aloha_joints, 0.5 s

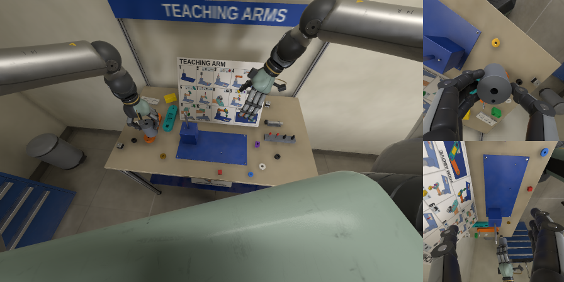R joints 113 61 -112 109 -63 21 -25, 525 -243 1117, 9 40 -91, -98 22 0, 126, tips 0 -75 145, 23 74 147, 0 74 147, -23 74 147. L joints 102 29 -114 91 -71 9 72, 573 176 1020, 1 -1 -100, -19 98 -1, 52, tips 0 37 145, 23 -24 146, 0 -33 147, -23 -25 146. Torso joints 846. Base. Camera 122 -16 1556, 49 -11 -86, -22 -98 0
[1.774, 0.514, -1.987, 1.584, -1.240, 0.163, 1.253, 0.41, 0.000, 0.037, 0.145, 0.023, -0.024, 0.146, 0.000, -0.033, 0.147, -0.023, -0.025, 0.146, 1.966, 1.067, -1.956, 1.903, -1.093, 0.366, -0.444, 1.00, 0.000, -0.075, 0.145, 0.023, 0.074, 0.147, 0.000, 0.074, 0.147, -0.023, 0.074, 0.147, 0.846, 0.000, 0.000, 0.000]

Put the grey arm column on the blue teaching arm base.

[1.948, 0.280, -2.015, 1.522, -1.240, 0.368, 2.165, 0.30, 0.000, 0.014, 0.139, 0.023, -0.014, 0.144, 0.000, -0.020, 0.145, -0.023, -0.013, 0.143, 1.965, 1.068, -1.957, 1.904, -1.091, 0.365, -0.444, 1.00, 0.000, -0.075, 0.145, 0.023, 0.074, 0.147, 0.000, 0.074, 0.147, -0.023, 0.074, 0.147, 0.846, 0.000, 0.000, 0.000]
